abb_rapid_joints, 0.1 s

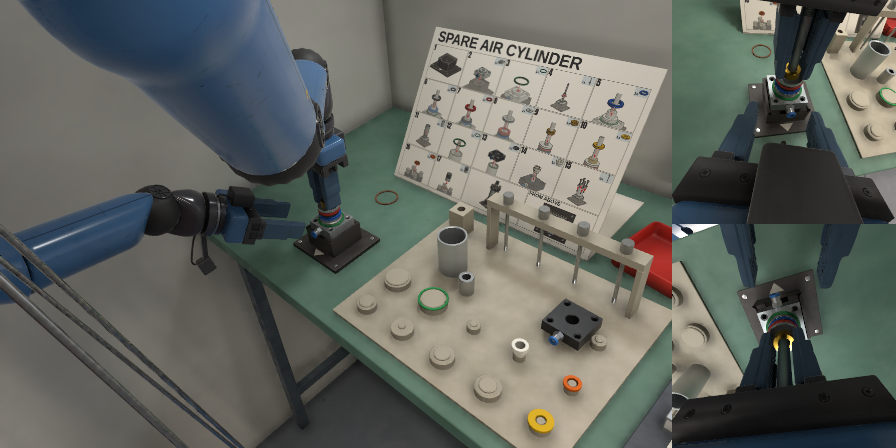R joints -41 35 48 0 -82 53, 495 142 906, 0 1 -100, 21 98 1, 22. L joints 12 -24 96 64 -34 -79, 428 174 891, 79 -35 -50, -40 -92 0, 58. Torso joints 819. Base. Camera -8 -416 1431, 53 58 -61, 64 -75 -15
T_ROB_R: MoveAbsJ [-40.7,34.6,48.2,0.2,-82.5,53.0], vmax, fine, tool0;
T_ROB_R: g_MoveTo 22.3;
T_ROB_L: MoveAbsJ [12.0,-24.2,95.9,63.5,-34.3,-78.7], vmax, fine, tool0;
T_ROB_L: g_MoveTo 58.0;
Set_torso [819.0];
Set_base [0.0,0.0,0.0];

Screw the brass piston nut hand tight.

T_ROB_R: MoveAbsJ [-40.7,34.8,47.3,0.2,-82.0,54.3], vmax, fine, tool0;
T_ROB_R: g_MoveTo 0.0;
T_ROB_L: MoveAbsJ [12.0,-24.1,95.9,63.3,-34.5,-78.5], vmax, fine, tool0;
Set_base [0.1,-0.1,0.0];
